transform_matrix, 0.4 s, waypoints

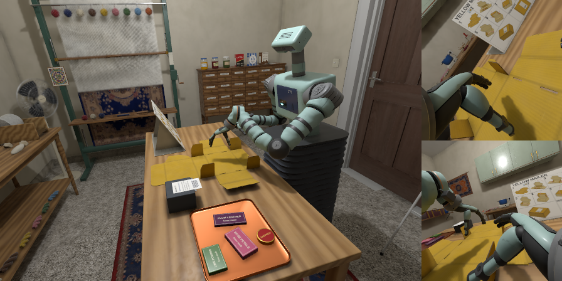R 355 -140 104, 27 89 -37, 95 -19 26, 81, tips 13 -21 98, 18 96 100, 3 97 101. L 485 -37 94, 1 0 -100, -94 33 -1, 81, tips 13 11 103, 18 -89 104, 4 -91 105. Base. Camera 788 999 576, -22 -90 -39, -96 26 -6
right matrix: -0.160 0.949 0.272 0.355 0.417 -0.185 0.890 -0.140 0.895 0.256 -0.366 0.104; gripper: 0.081; thumb: 0.013 -0.021 0.098; index: 0.018 0.096 0.100; middle: 0.003 0.097 0.101
left matrix: -0.330 -0.944 0.011 0.485 -0.944 0.330 0.002 -0.037 -0.006 -0.009 -1.000 0.094; gripper: 0.081; thumb: 0.013 0.011 0.103; index: 0.018 -0.089 0.104; middle: 0.004 -0.091 0.105
base: 0.000 0.000 0.000

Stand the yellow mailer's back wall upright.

right matrix: -0.159 0.949 0.272 0.355 0.418 -0.185 0.889 -0.128 0.894 0.255 -0.367 0.075; thumb: 0.013 -0.016 0.101; index: 0.018 0.092 0.103; middle: 0.003 0.093 0.104
left matrix: -0.325 -0.946 0.013 0.487 -0.946 0.325 0.002 -0.043 -0.006 -0.012 -1.000 0.025; thumb: 0.013 0.010 0.104; index: 0.018 -0.085 0.106; middle: 0.004 -0.087 0.105
